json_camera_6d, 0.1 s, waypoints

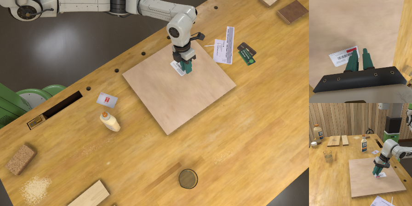R 145 -154 1050, 24 59 78, 57 56 -60, 18. Camera 993, -1 -33 -94
{"arm": {"position": [0.145, -0.154, 1.050], "rotation": [0.788, -0.583, 0.199, 0.568, 0.564, -0.599], "gripper": 0.018}}

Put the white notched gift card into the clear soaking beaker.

{"arm": {"position": [0.146, -0.153, 1.053], "rotation": [0.786, -0.586, 0.198, 0.571, 0.564, -0.597], "gripper": 0.018}}
